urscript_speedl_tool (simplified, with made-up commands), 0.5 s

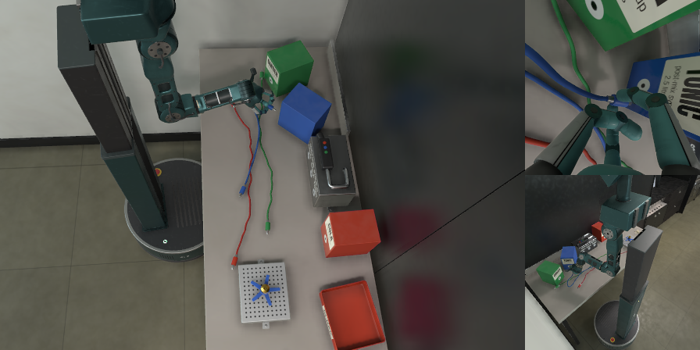R 116 1460 984, 59 79 15, 62 -34 -71, 25, tips 0 30 106, 14 8 150, -14 8 150. Base. Camera 2377, 6 91 42, 100 -7 0

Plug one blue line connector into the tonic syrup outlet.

speedl(in_tool([-0.007, -0.004, 0.007, 0.00, -0.03, 0.04]), a=5)
rq_move(239)
set_thumb([0.000, 0.000, 0.000])
set_index([0.000, 0.000, 0.000])
set_middle([0.000, 0.000, 0.000])
set_base([0.000, 0.000, 0.000])
